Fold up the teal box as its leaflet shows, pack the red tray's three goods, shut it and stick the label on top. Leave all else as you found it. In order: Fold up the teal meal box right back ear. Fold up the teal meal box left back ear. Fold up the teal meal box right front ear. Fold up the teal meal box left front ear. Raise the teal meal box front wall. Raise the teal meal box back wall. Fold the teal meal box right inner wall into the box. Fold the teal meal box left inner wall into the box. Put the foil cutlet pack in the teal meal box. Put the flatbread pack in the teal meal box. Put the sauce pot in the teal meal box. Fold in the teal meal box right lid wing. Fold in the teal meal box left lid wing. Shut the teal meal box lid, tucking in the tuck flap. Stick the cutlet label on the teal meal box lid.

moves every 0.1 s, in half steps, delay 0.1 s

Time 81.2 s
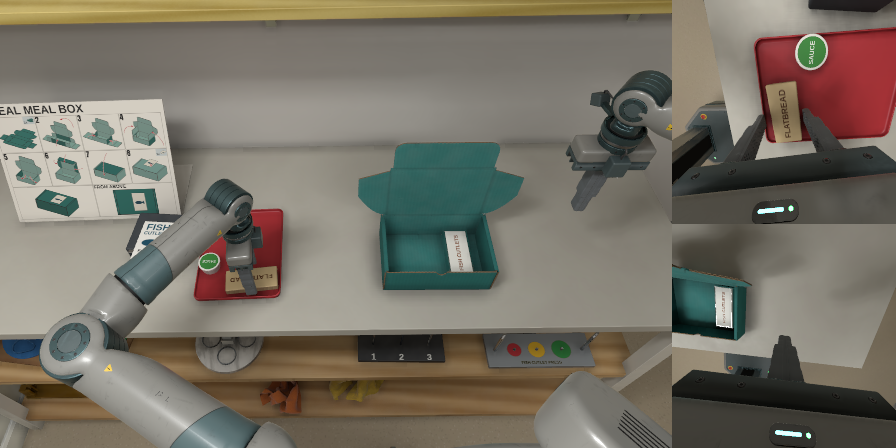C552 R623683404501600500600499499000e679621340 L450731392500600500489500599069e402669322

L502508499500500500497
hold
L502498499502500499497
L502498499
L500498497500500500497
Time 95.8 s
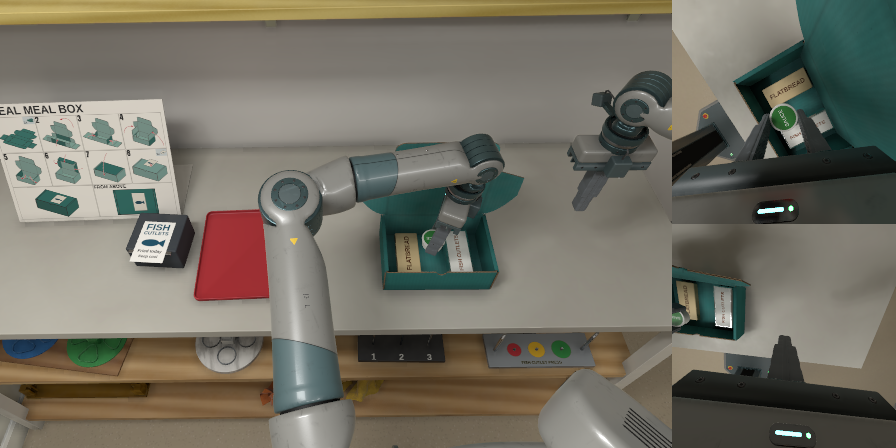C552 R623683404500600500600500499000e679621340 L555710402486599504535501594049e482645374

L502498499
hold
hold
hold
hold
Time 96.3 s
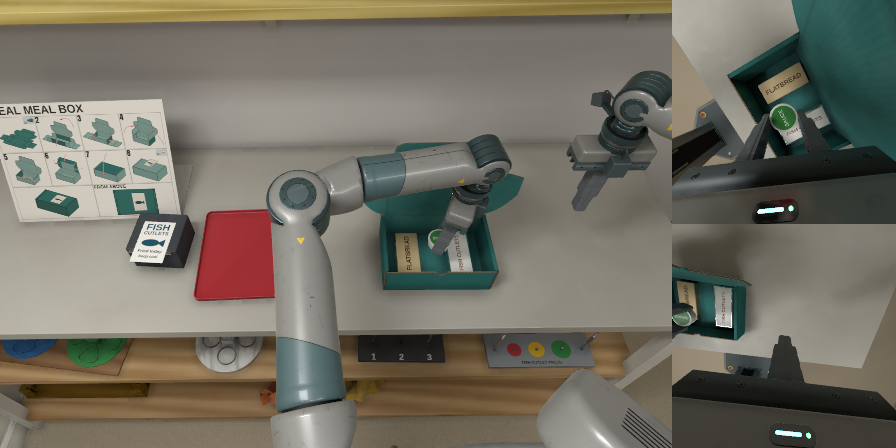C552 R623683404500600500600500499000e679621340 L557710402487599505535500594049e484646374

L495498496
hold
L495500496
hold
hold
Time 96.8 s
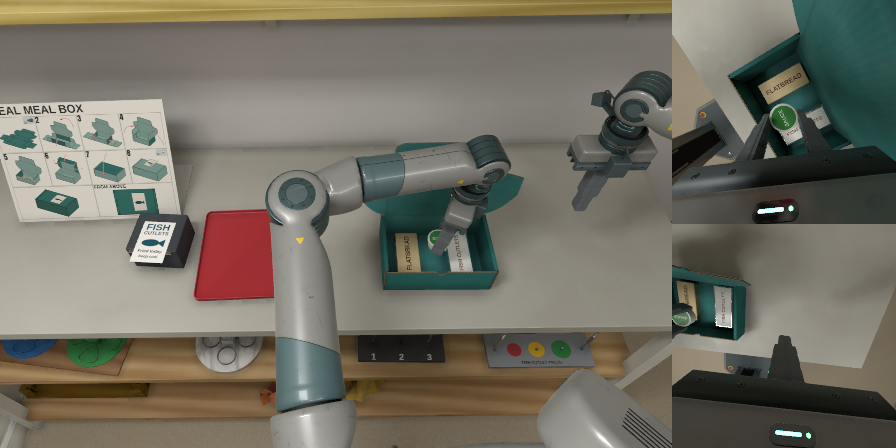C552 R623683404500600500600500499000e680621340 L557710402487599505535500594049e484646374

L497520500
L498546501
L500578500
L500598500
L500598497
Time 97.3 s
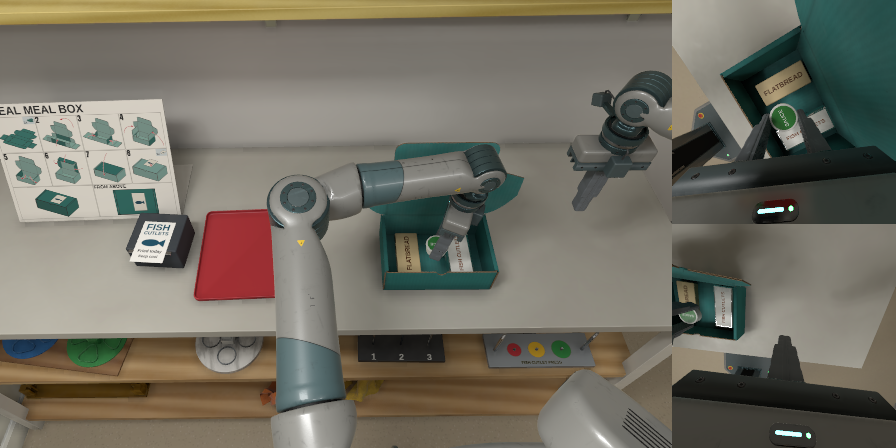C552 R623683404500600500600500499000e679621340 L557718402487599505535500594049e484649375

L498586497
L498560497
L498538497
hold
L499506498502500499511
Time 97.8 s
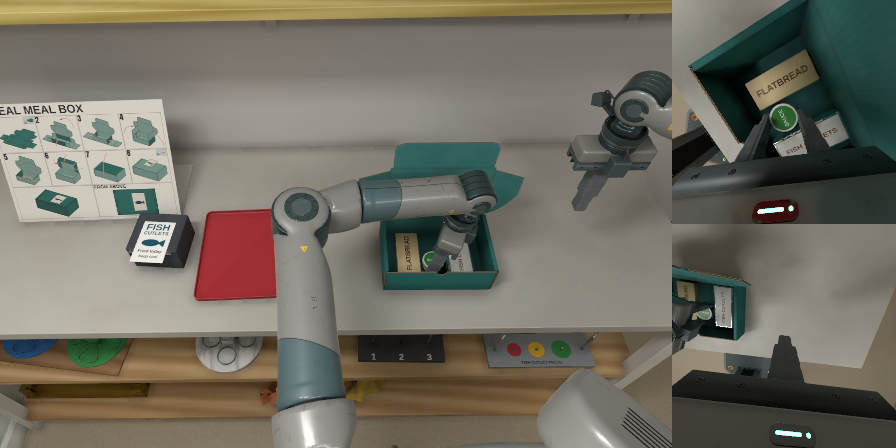C552 R623683404500600500600500499000e680621340 L557733402487599505535500594049e484659376

L499500498
hold
hold
L498494497
L499472496
L498444494
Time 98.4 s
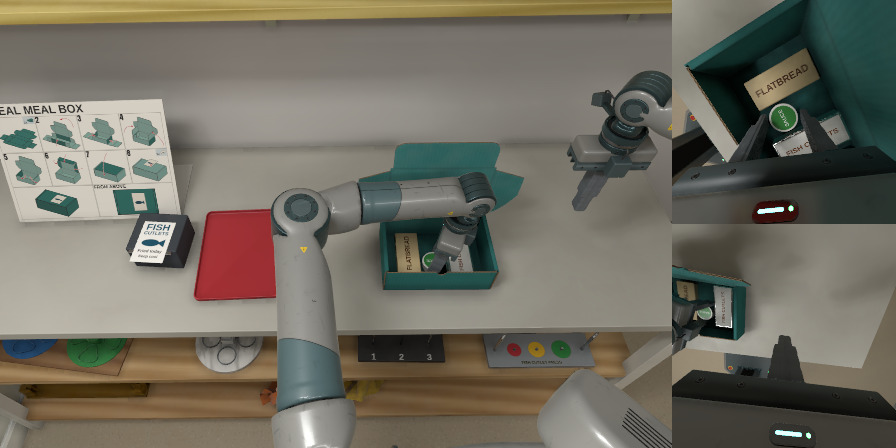C552 R623683404500600500600500499000e680621340 L557734402487599505535499594060e484659376

L497410490
L496386485
L491372485499504498500
L481368485499510498500e483426481
L450384488498526497500
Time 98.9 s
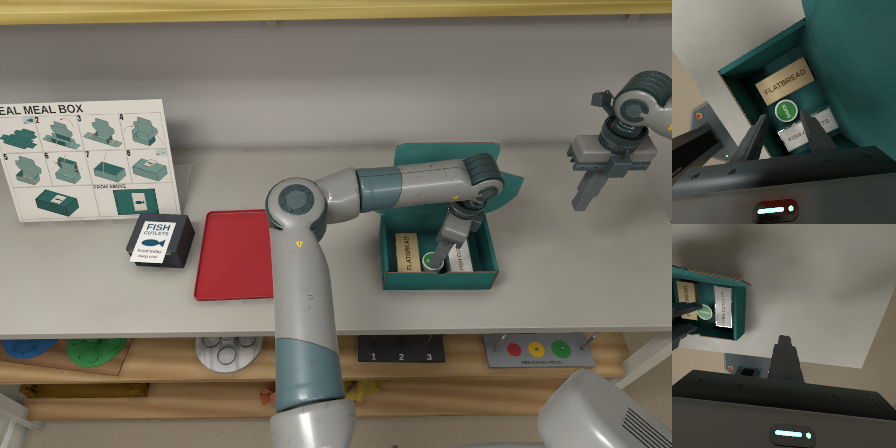C552 R623683404500600500600500499000e680621340 L557717401487599506536499593060e483650375

L423402492496544495500
L398420498494558492500
L386428503494564492500
L381436509492566493500e388496463
L380440512492566493500e397480456
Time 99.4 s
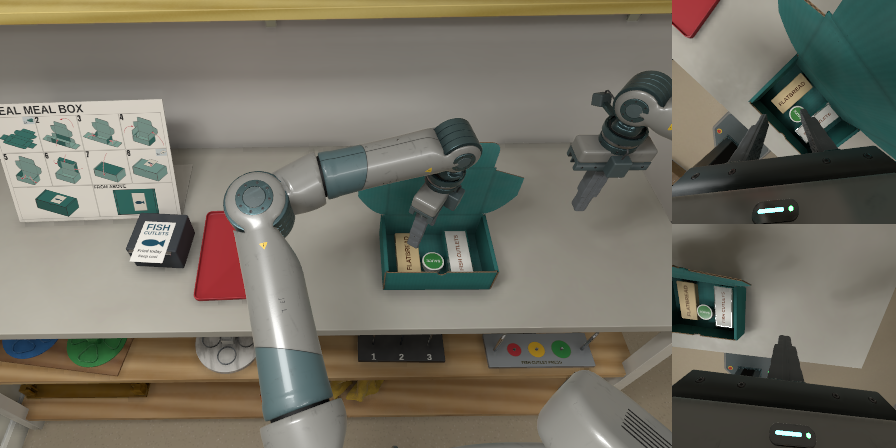C552 R623683404500600500600500499000e679621340 L542697400493600506561500579060e467641369

L379444517491568495500e406480454
L383444522491566495500e420486458
L398454521492558496500e440486465
L418464518493544498500e460480471
L450478511497528500500e478484482
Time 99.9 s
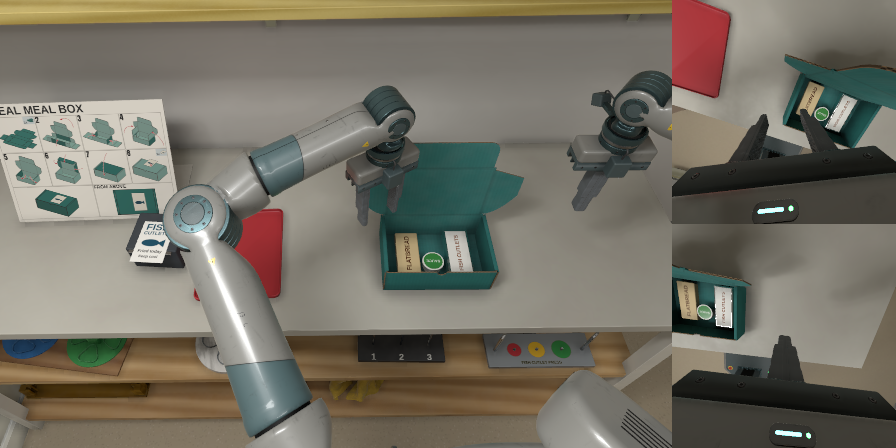C552 R623683404500600500600500499000e680621340 L519686404500600502589499545060e448638360

L475486504e493488491
hold
hold
L499498498500500500500
hold
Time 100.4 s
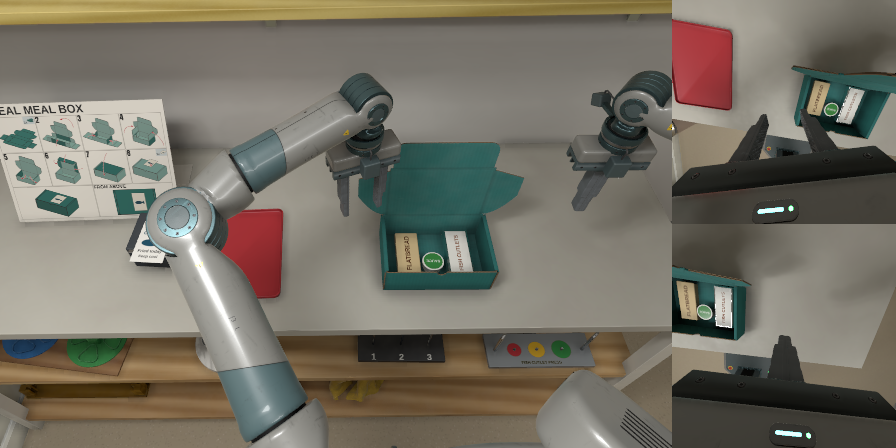C552 R623683404500600500600500499000e679621340 L512683405500600500594500533060e444635357

hold
B496500500
B483500500
B468500501
B458500502
B460500501
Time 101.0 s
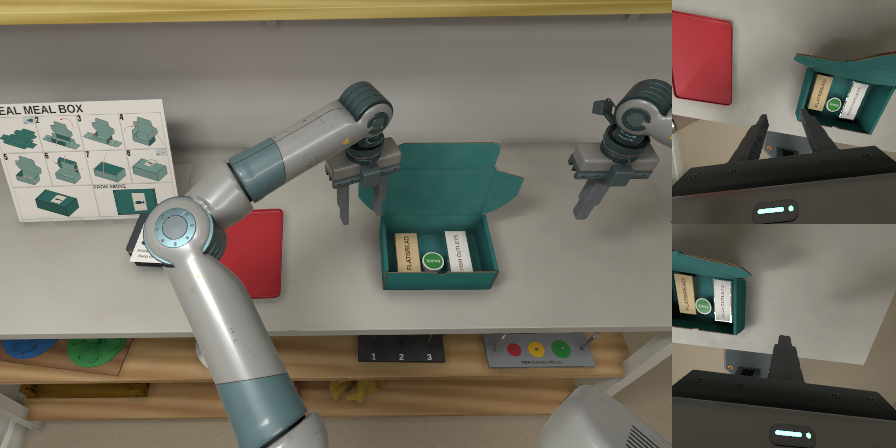C552 R623684397500600499600500499000e679621334 L512684398500600499594500533060e444635351

L499498496 B472500501
hold
hold
hold
hold
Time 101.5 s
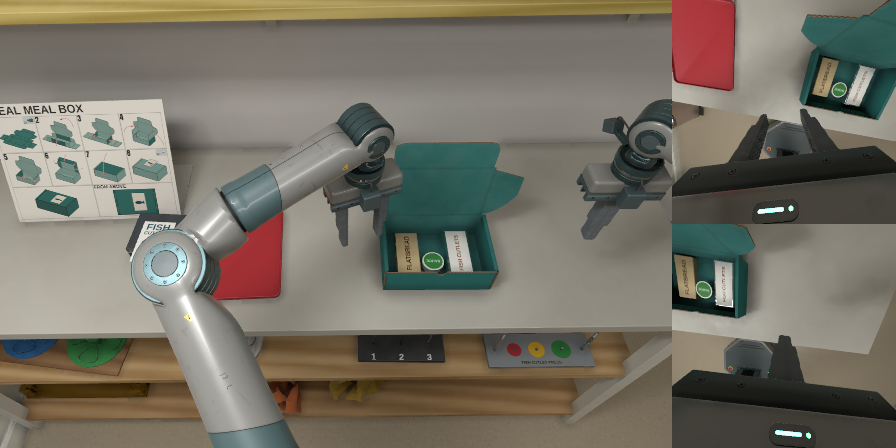C552 R622684387500600500600500499000e678621323 L512684388500600500594500534060e444636339

hold
hold
hold
hold
hold
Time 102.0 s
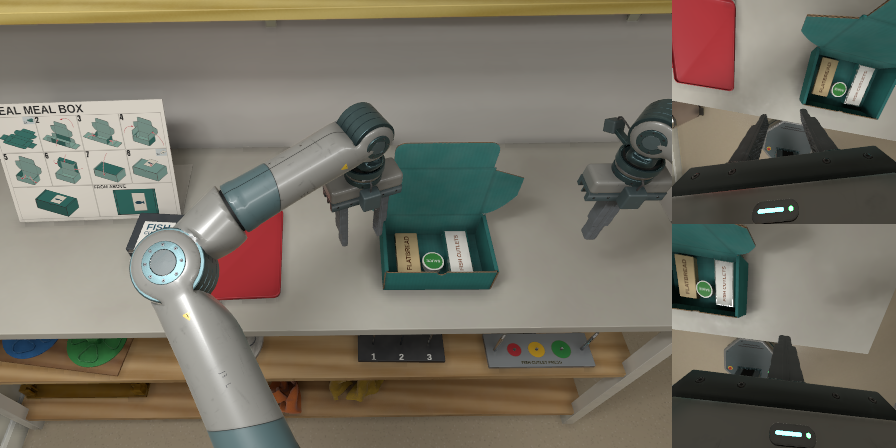C552 R622683386500600500600500499000e679621323 L511683387500600500594500534060e444635339

hold
hold
R492492503500514503500 L516486505501488494460
R487488513498528507500 L536474520502476486460
R478482527499546511500 L559460537502460476460
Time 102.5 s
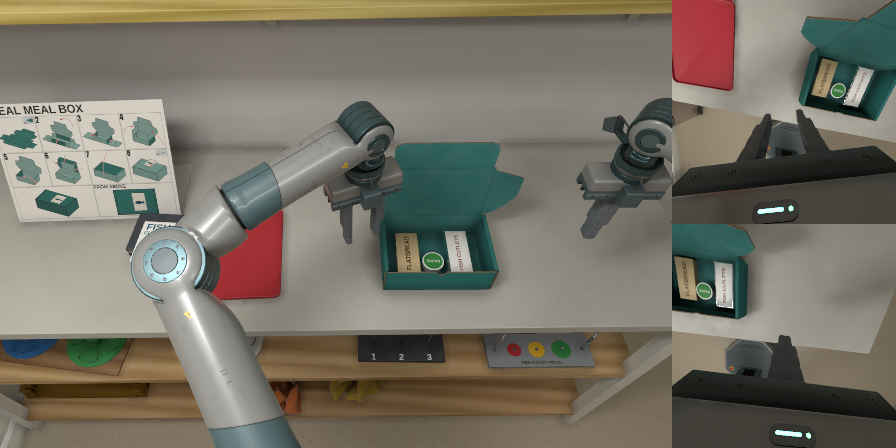C552 R622683387500600500600500496000e679621323 L513683388501600500593499536030e444635339

R473478534498558514500 L574450546502450470480
R470474536498564517500e475492514 L585444551503444468500
R468472537499568518500e475490514 L589438553504442466500
R468472537498570520500e476490511 L592438553503440465500
R469472539498570520500 L590438554503440465500
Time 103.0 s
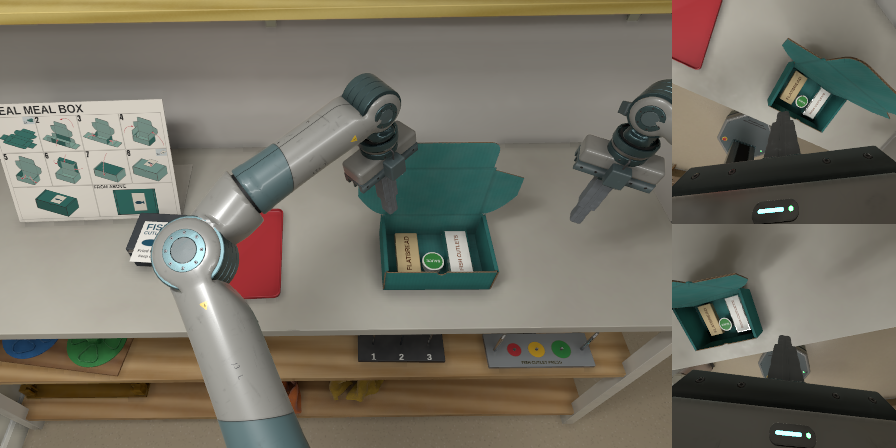C552 R616679394489599500590510457000e675620325 L528673398521598506573481566000e451633342

R469478542495570519500 L590438554503440465500
R468482547492568519500 L588438555505440464500
R468488550489568519500 L589438553505440464500e536480507
R472494555486568518500 L587440554505440464500
R470496556485566519500 L587444559504444466500
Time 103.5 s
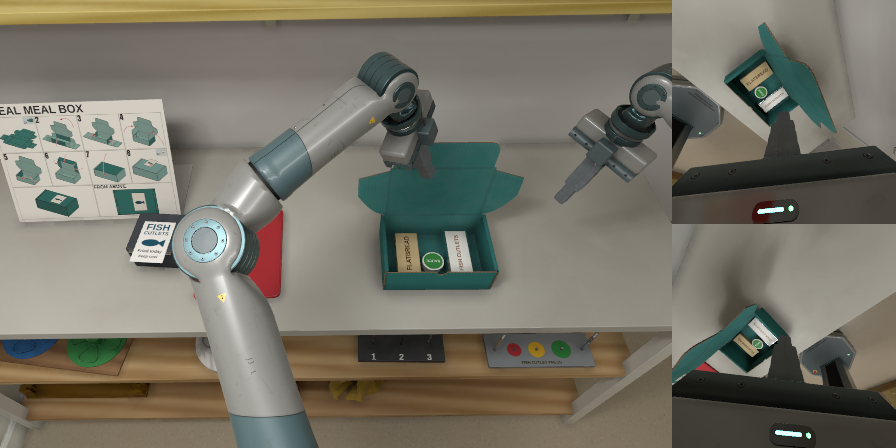C552 R610675403477597503557516419000e670619328 L546661409538590520533466588000e458630344

R471500558485566519534 L583450568503450468500
R471498558486566521500e464514533 L575466584500460474500
R474500561486566521500e463514531 L565482597498472478500
R475502572488554517500e448520540 L560500603499480483500
R475508582491538512500e428532554 L554512600499484486500
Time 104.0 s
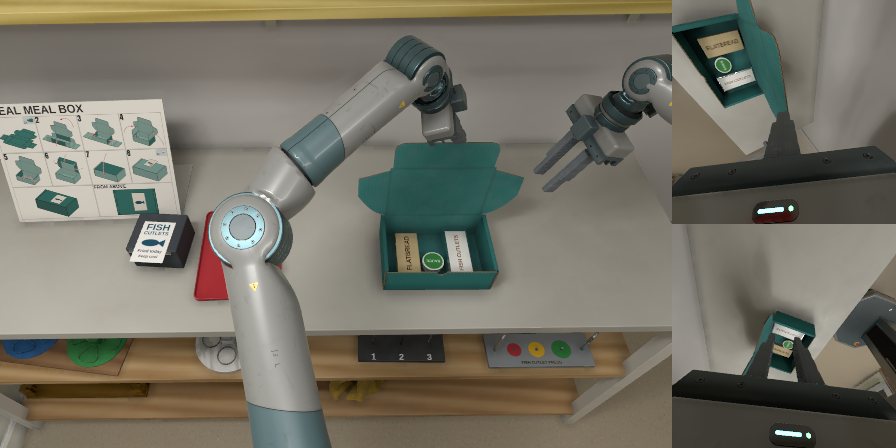C552 R605675416466594505513510401034e664621334 L562653425547582533499464593000e471627347

R475522572492522506500 L546528576
R475534550494510502500 L532540548501494494500
R483528523496504501500 L519532521
L508518504
hold
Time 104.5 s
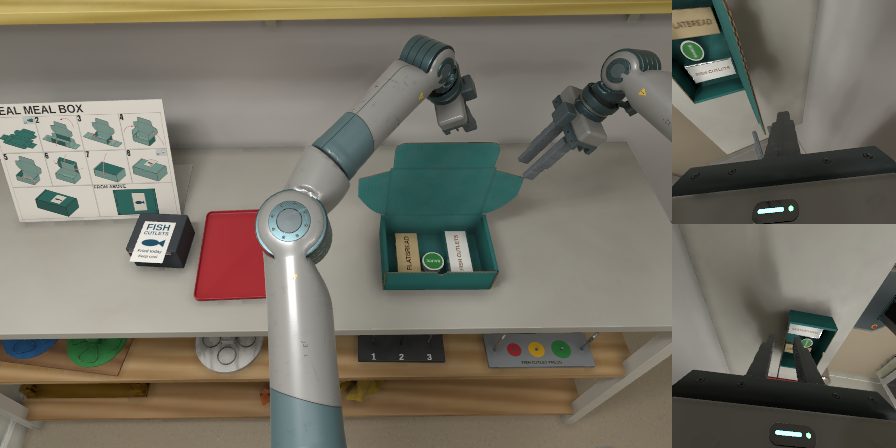C552 R601680428463593505499505400034e652627342 L570659438549580535491465593000e485632352

hold
hold
hold
hold
R498498497
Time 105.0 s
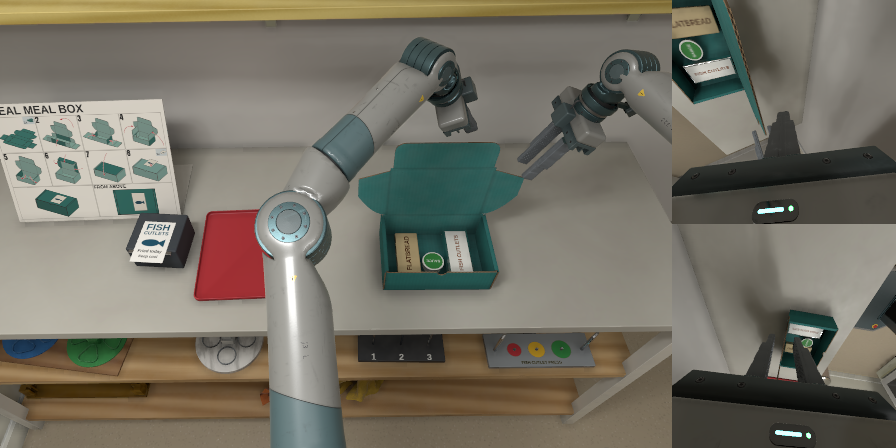C552 R601680428462593505499505400034e652627343 L570660438549580535491464593000e485633352

R495498494
hold
hold
R498498497
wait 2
R495508496497500500500 L498502494
R491520495494500499500 L498504494
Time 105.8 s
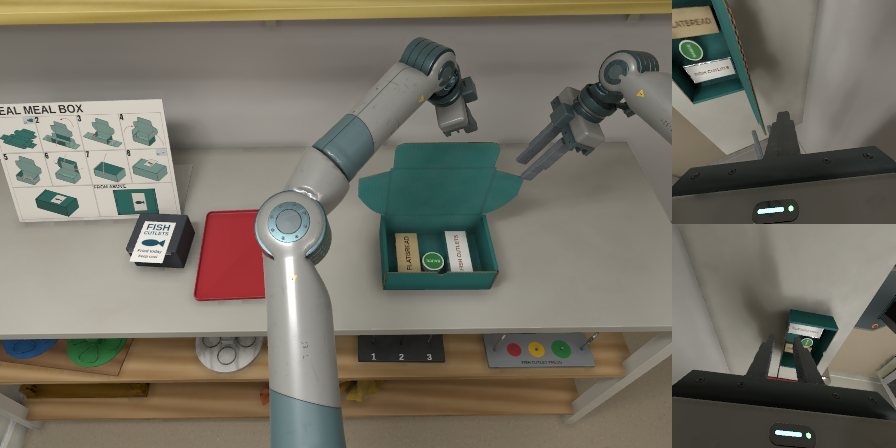C552 R600680427462593505499505400034e652627343 L570660438549580535491464593000e485633352

R485536497492500499500 L498508491
R482546496490500500500 L497512490
R482546496 L497514487
R484536495493500501482 L496514488
R488522494 L497512487
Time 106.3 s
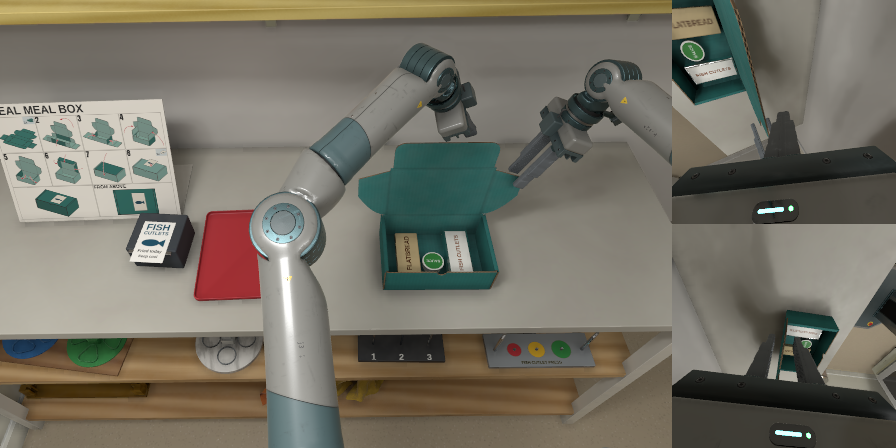C552 R598688427463593500499499400033e649631346 L570662437549580535491464593000e483633352

R492508496497500500480 L497508490
hold
L499500493
L499500488
L500498480
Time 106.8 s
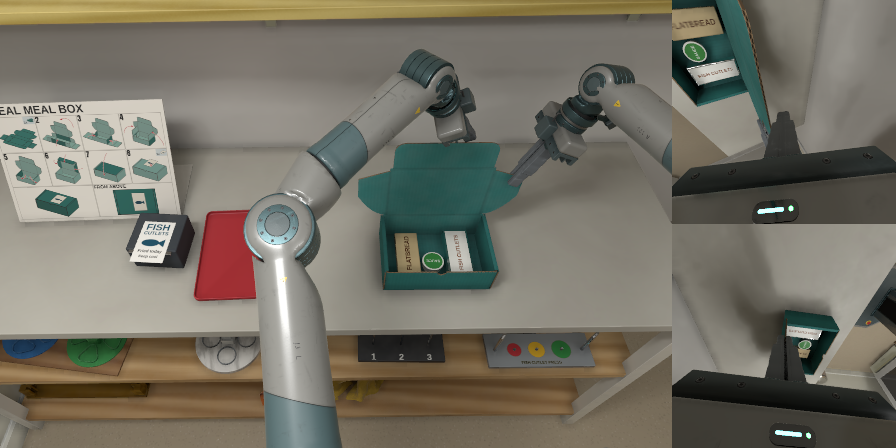C552 R597690427463593498499498400002e648633347 L570664436549580535491464593000e481634352

L498498471
L496496462
L497498457
L497500454
L499504453
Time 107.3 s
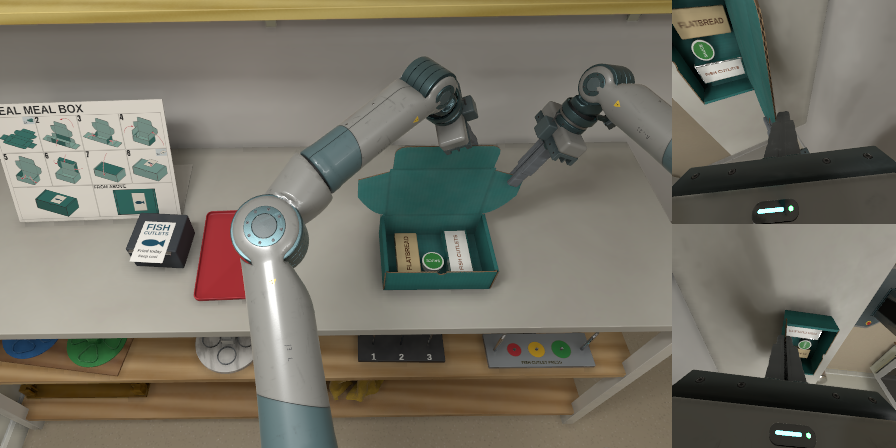C552 R596690427463593498500498400002e648633347 L570664430549580536491464593000e476633351

R500500497 L498508451
L498522446
L499536443
L498552446e466512496
L497564454
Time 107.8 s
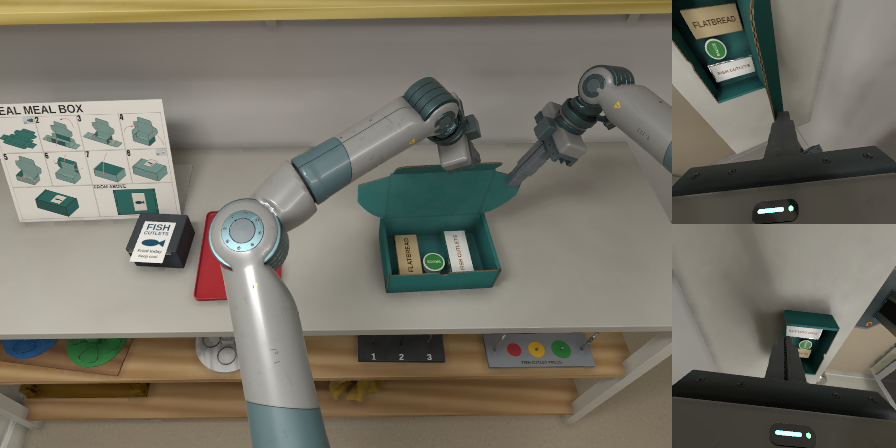C552 R596690427463593499500499400002e649632346 L570667420550579536491463593000e469633349

L496564468
L494552482
L485514497
L472476506
L447444523
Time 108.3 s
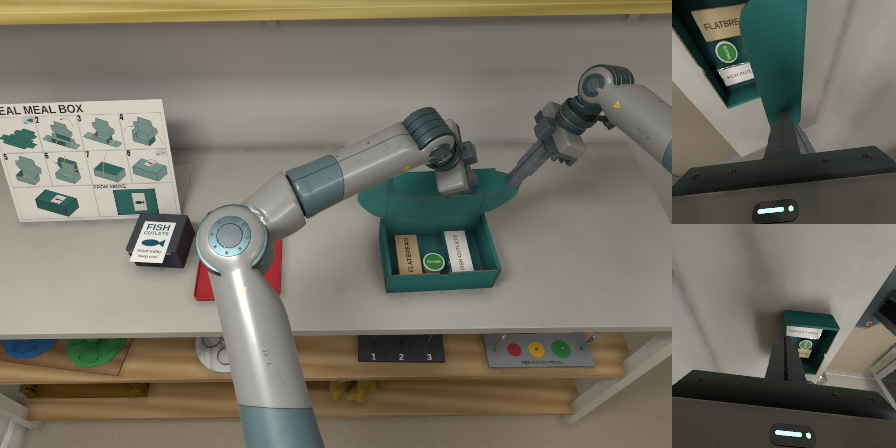C552 R596690427463593499500499400002e648633347 L569675416550579536491464593000e464636348

L423432537
L401440542
L386454535
L376472526
L368482516
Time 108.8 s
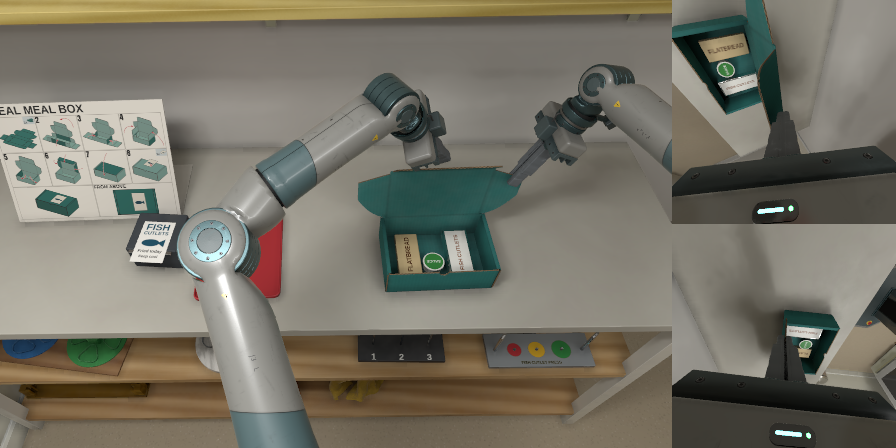C552 R596690427462593499499498400002e648633347 L552664423549580535491464593000e458634346

L364492507e421518467
L366500503498500501500e431514470
L372520508485504509500
L384540514469506519534
L399560520456510524500
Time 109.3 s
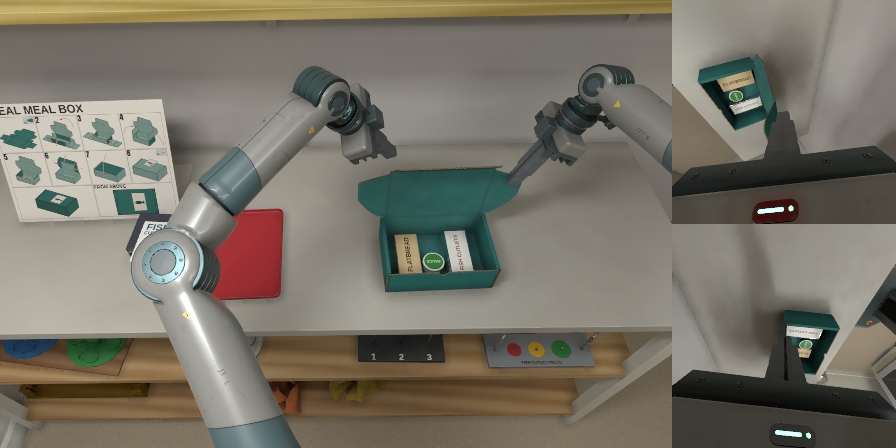C552 R596690427463593499499498400002e649633347 L525665425548582532493467594000e444637340

L419572520454510526500
L453572511461508518500
L484564502473504511500
L503542498
L506522495
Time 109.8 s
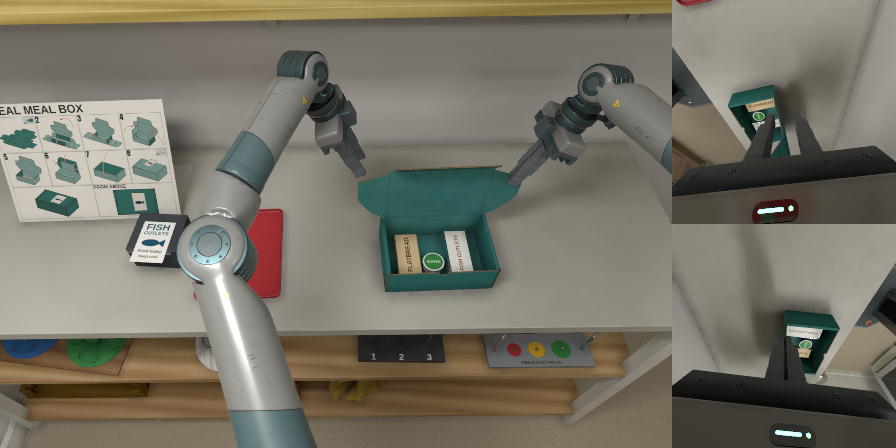C552 R596690427463593498499498400002e648633347 L513678428539592506501493600034e456639347

hold
hold
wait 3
L503498498
L505498496
hold
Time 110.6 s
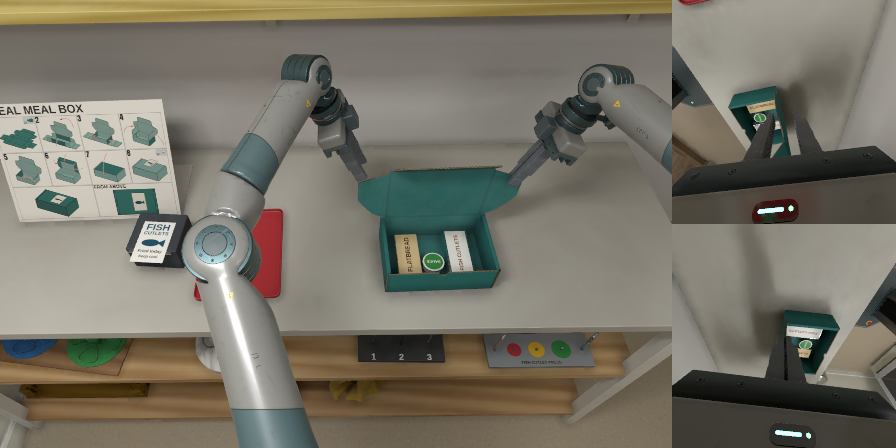C552 R596690427463593498499498400002e648633347 L514680428538592505501494600034e458641348

hold
hold
hold
L503506488500496500500
L506516478500492500500
L512534476496492501500
